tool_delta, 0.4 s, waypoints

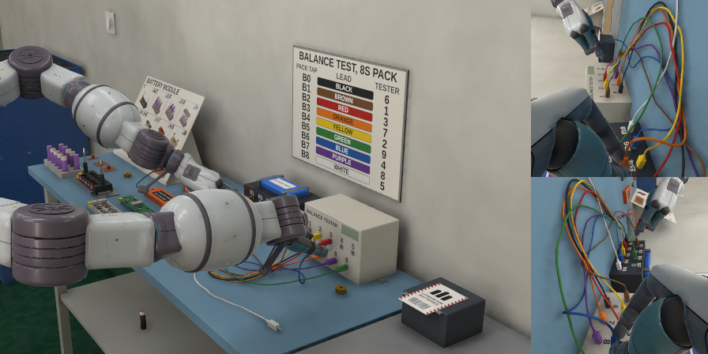R 113 672 1468, 68 61 41, -47 -7 88, 0, tips 20 46 153, 24 72 154, 9 56 79. L -89 674 1768, 64 62 46, -63 9 77, 0, tips 22 -45 153, 24 -71 155, 9 -56 79. Base. Camera 763, 0 32 95, 100 0 0

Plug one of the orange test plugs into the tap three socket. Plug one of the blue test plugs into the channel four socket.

R489512526491501493500t503511497i501490497m500500499 L487487528510501507500t504481494i503519493m500500500 B500500500
